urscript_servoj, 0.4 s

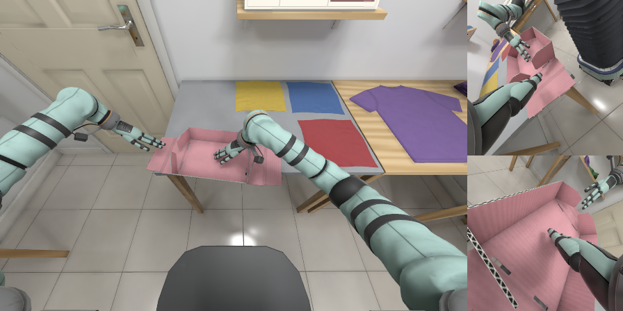R joints 55 23 -40 96 82 -101 7, 492 -14 771, 7 -23 -97, 16 96 -22, 25, tips 47 87 63, 23 121 81, 4 129 86. L joints 50 67 -36 79 130 -95 -45, 524 354 805, 0 15 -99, -3 99 15, 24, tips 47 -87 62, 22 -121 81, 4 -127 88. Torso joints 177. Base. Head 0 45. Camera 180 1 1280, 54 0 -84, 0 -100 0
servoj([0.9563, 0.4023, -0.7042, 1.6687, 1.4345, -1.7653, 0.1278]) # right
rq_move(176) # right
set_thumb([0.047, 0.087, 0.063]) # right
set_index([0.023, 0.121, 0.081]) # right
set_middle([0.004, 0.129, 0.086]) # right
servoj([0.8804, 1.1722, -0.6264, 1.3875, 2.2747, -1.6614, -0.7905]) # left
rq_move(178) # left
set_thumb([0.047, -0.087, 0.062]) # left
set_index([0.022, -0.121, 0.081]) # left
set_middle([0.004, -0.127, 0.088]) # left
set_torso([0.177])
set_base([0.000, 0.000, 0.0000])
set_head([0.0015, 0.7868])

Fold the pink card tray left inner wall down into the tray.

servoj([0.9727, 0.3950, -0.7254, 1.6412, 1.4428, -1.7936, 0.1400]) # right
rq_move(223) # right
set_middle([0.008, 0.117, 0.098]) # right
servoj([0.6121, 1.2326, -0.4539, 1.3684, 2.4495, -1.5375, -0.9972]) # left
rq_move(177) # left
set_thumb([0.047, -0.087, 0.063]) # left
set_middle([0.004, -0.130, 0.084]) # left
